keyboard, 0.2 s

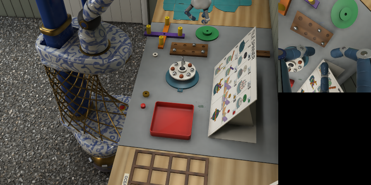R 220 1037 1408, 5 100 6, 99 -4 -14, 35, tips 0 -31 134, 20 12 133, -20 12 133. Base. Camera 1228, -5 73 68, 100 7 0

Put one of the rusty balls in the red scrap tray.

> a15 s32 q1 l1 x8 thumb 0 3 0 index -1 -1 0 middle 1 -1 0
